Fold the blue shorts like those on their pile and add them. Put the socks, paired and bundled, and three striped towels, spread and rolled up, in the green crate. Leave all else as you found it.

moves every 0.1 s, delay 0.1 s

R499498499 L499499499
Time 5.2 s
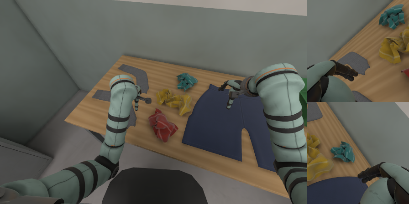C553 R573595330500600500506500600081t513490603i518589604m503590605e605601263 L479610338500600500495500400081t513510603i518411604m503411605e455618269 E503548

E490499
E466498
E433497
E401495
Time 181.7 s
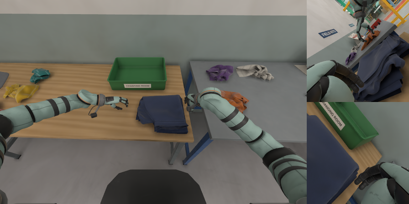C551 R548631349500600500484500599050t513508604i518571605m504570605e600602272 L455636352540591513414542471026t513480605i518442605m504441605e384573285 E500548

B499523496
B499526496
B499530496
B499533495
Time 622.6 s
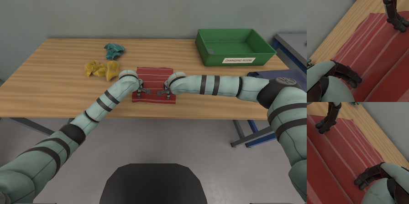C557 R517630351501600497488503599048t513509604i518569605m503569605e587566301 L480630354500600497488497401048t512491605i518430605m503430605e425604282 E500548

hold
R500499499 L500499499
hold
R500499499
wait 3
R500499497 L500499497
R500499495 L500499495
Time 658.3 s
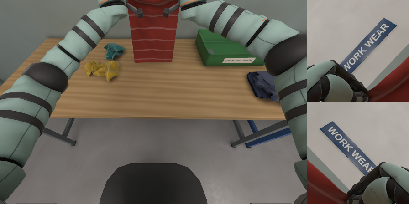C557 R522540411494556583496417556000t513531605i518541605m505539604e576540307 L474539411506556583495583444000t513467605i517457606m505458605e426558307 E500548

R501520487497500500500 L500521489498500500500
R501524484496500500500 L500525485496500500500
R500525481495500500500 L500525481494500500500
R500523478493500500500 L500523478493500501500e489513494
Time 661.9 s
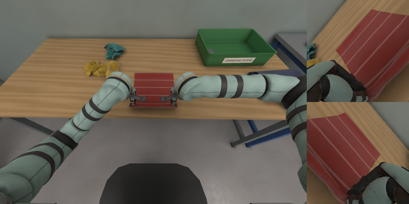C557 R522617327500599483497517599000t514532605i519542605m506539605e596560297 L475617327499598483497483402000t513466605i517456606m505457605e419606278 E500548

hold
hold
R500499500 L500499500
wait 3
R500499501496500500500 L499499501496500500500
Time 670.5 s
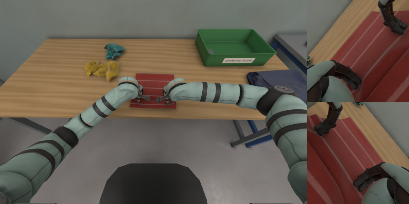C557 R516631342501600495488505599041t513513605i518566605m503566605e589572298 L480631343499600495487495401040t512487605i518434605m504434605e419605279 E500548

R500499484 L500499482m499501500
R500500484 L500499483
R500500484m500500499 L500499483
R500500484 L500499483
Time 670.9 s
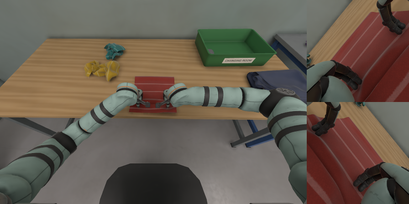C557 R516631336500600495488505599041t513513605i518566605m503566605e591573297 L480631336500600495487495401040t512487605i518434605m503435605e418607276 E500548

R500499486 L500500484
R500499488 L500500487m500499500
R500500490m500500501 L500501489
R500500493 L500501492
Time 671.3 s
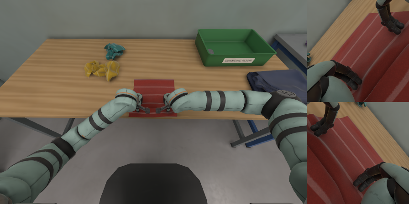C557 R516631330500600495488505599041t513513605i518566605m503566604e592574296 L480631330500600495488495401040t512487605i517434605m503435605e417610272 E500548

R500500495 L500500495
L500500497
Rt499500500i500499500
Li501502501
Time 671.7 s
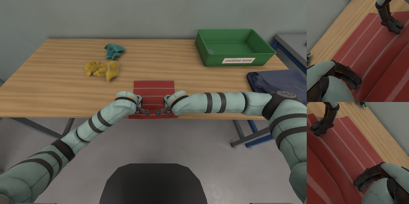C557 R516631328501600495488505599041t513513605i518566605m503566605e592575295 L480631328499600495488495401041t512487605i517433605m503434605e417611271 E500548

Lm501501501
R500498499500500500500 Li501502500
R499496499502500500500i500499500
R499493498504500501500
R499489496507500502500 Li500501500m499500500
R499487494510500502500t501500500
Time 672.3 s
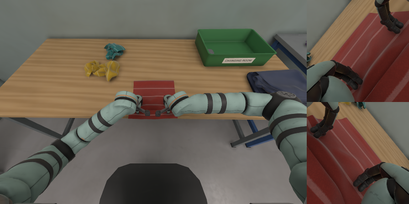C557 R516630328500600498488502599040t512513605i518565605m503566605e592575295 L480631328499600495488495401040t512487605i518435605m504435605e417611270 E500548

R499490491513500501500 Li499500500
R499494487514500501500
R499496485512500501500
R500498484511500501500
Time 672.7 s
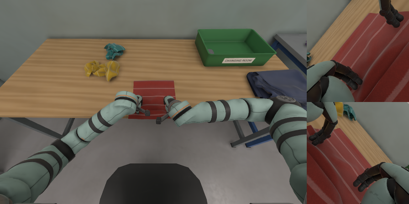C557 R515626325497599516488483598040t513513605i518565605m503566605e594578293 L480631328499600495487495401040t512487605i518435605m503434605e417611271 E500548

R500499483511500501500
R500500483511500501500e500514491
R500501486512500502500e500513492 Lm501499500
R500503489514500502500e499514491
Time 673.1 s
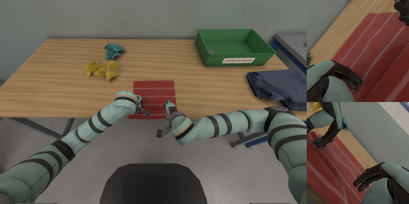C557 R515625318496594533488467594040t513513605i518565605m503566605e594585288 L480631328499600495487495401040t512487605i518435605m503434605e417611271 E500548

R500508492513500501500e498513491
R500511495511500501500e497510493 Li500500499
R500510497508500501500
R500507498505500501500 Li500499500
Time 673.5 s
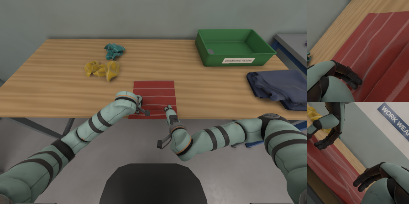C557 R515629316493586550489450586040t513513605i518565605m503566605e594591285 L480631328499600495487495401040t512487605i518435605m504434605e417611271 E500548

R500504499
hold
hold
Lm499500500
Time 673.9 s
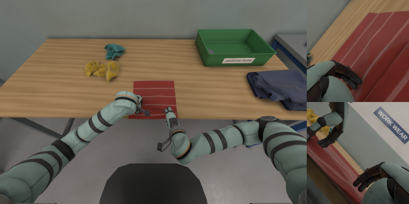C557 R515631316493584554490446583040t513513605i518565605m503566605e593592284 L480631328499600495488495401040t512487605i518434605m504434605e417611271 E500548

hold
R500498502
R500498505
R500498507
R500498507
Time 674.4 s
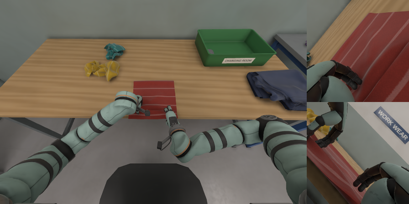C557 R515631317493584554490446584040t513513605i518565605m503566605e593591284 L480631328499600495488495401040t512487605i517434605m503434605e417611271 E500548

R500497506501500499500
R500496505
R499494503 Lm500500501
R499493502 Lt501500500
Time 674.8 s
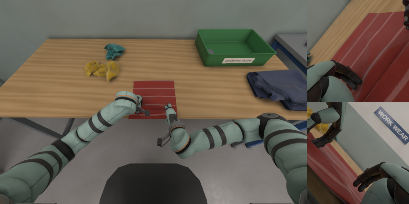C557 R516630320494584554489445583040t513513605i518565605m503566605e593590285 L480631328499600495488495401040t512487605i517434605m503434605e417611271 E500548

R500492501e500495504 Li501500501
R500492502e500495505 Lm501500501
R500493503e500495504
R500494504 Lt499500500
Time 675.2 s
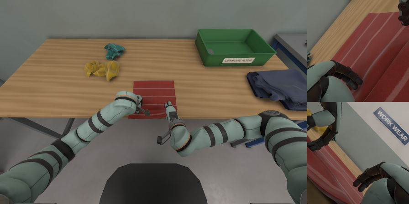C557 R515627321493584554489446583040t513513605i518565605m503566605e594588287 L480630328499600495488495401040t513487605i518435606m504434606e417610271 E500548

R500496502
R500498500 L500501499i500500499
Lm500500499
Li500499499
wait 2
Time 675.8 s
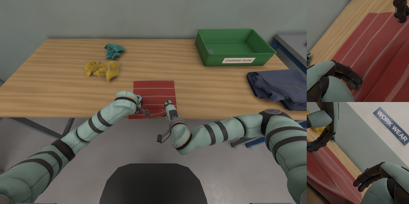C557 R515626322493584554489445583040t513513605i518565605m503566605e594587287 L480631328499600495488495401040t512487605i518435605m504435605e417611271 E500548

R500499498t500503500i500497500m500497500 Li499500501m499500501
R500500497t500505500i500495500m500495500
R500500497m500495500 Lt501500500
R500500498500501500500t500505500i500495500m500495500
R500500497t500505500i500495500m500495500 Li500499500
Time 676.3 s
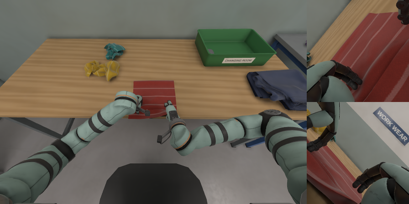C557 R515626322493584554489445583033t513516605i518561605m503562605e594588287 L480631328499600495487495401040t512487605i517435606m503434605e417611271 E500548

R500500497500500500500i500495500m500495500
R500500497t500505500i500495500m500495500
R500500497t499505500i500495500m500495500
R500500497t499505500i500495500m500495500 Lm501499500
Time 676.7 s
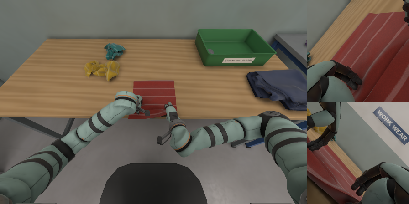C557 R516627321494584554490446583022t513521605i518556605m503556605e594589286 L480631328500600495487495401040t513487605i517435606m503435605e417611271 E500548

R500500497t500505500i500495500m500495500
R500501497t500505500i500495500m500494500 Li501499500
Rt500505500i500495500m500494500
R500500497t500506500i500495500m500494500
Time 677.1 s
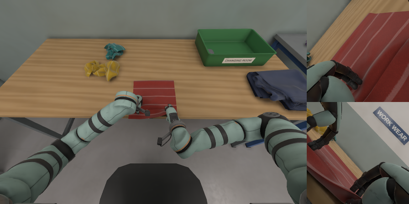C557 R516628320494584554490445583011t513527605i518550605m503550606e594589286 L480631328499600495487495401040t513487605i518435606m504434605e417611271 E500548

R500500497t500506500i500495500m500494500
R500500498t500506500i500494500m500494500 Lt499500500
Rt500507499i500494499m500494499
Rt500509499i500493498m500494499 Li500499499m499500500
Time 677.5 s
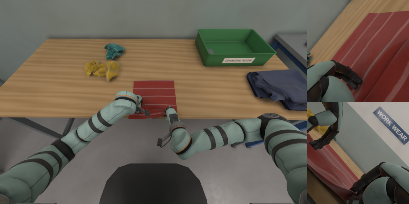C557 R516628319494584554490446583002t513531606i518545606m503544606e594590285 L480631328499600495488495401040t513487605i518434605m504434605e417611271 E500548

Rt500509498i499495499m500496498
Rt501516495i499491497m501493497
Rt502523492i498487495m501491495
Rt502524491i498486494m501490495 Li500500501
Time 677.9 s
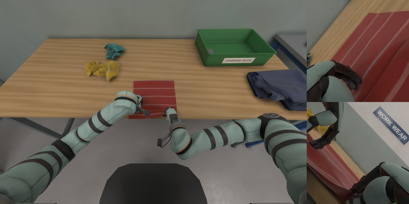C557 R516628319494584554490446583000t513530606i518543606m503543607e594590285 L480631328499600495487495401040t513487605i518434605m503434605e417611271 E500548

Li500501501
Rt502525491
Rm502489495 L500498499500500500500m500500501
L500496499502500500500
L500493498504500499500
L501490496507500499500
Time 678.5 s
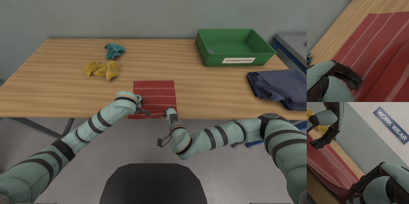C557 R516628319494584554490446583000t513531606i520543606m502543608e594590285 L480630328499600496487496401040t512487605i518434605m503434606e417611270 E500548

L501487494510499499500
L500490491513499498500
L500495488514500498500m500500499
L500497486513500499500
